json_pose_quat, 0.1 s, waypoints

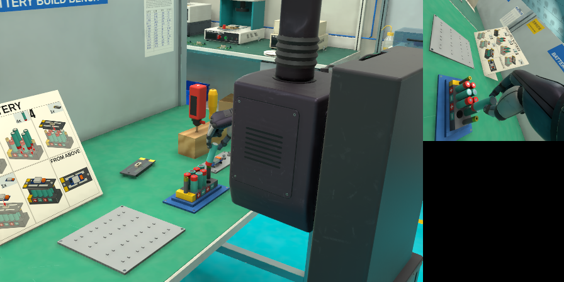R 411 -272 144, 35 3 -94, 58 78 24, 6, tips 12 26 104, 13 52 105, 6 38 53, -8 35 47, -18 35 43. Base. Camera -317 674 605, 58 -74 -35, -78 -62 3
{"arm": {"position": [0.411, -0.272, 0.144], "rotation": [0.162, 0.326, 0.929, 0.074], "gripper": 0.006, "thumb": [0.012, 0.026, 0.104], "index": [0.013, 0.052, 0.105], "middle": [0.006, 0.038, 0.053], "ring": [-0.008, 0.035, 0.047], "little": [-0.018, 0.035, 0.043]}, "base": [0.000, 0.000, 0.000]}

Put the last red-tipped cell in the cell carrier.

{"arm": {"position": [0.412, -0.273, 0.138], "rotation": [0.179, 0.327, 0.925, 0.069], "gripper": 0.000, "thumb": [0.013, 0.035, 0.101], "index": [0.015, 0.044, 0.103], "ring": [-0.008, 0.036, 0.047]}}
